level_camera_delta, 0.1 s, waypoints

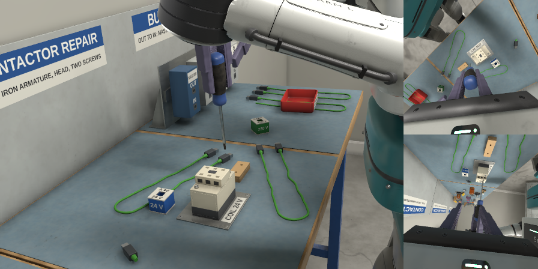R 26 219 904, -40 42 -81, 90 0 -44, 55. L 12 232 771, 5 99 10, -82 9 -56, 29. Base. Camera 478, -3 40 92, 100 7 0

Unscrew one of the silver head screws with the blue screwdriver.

R499499500500500500500 L511516485489519507471 B500500500
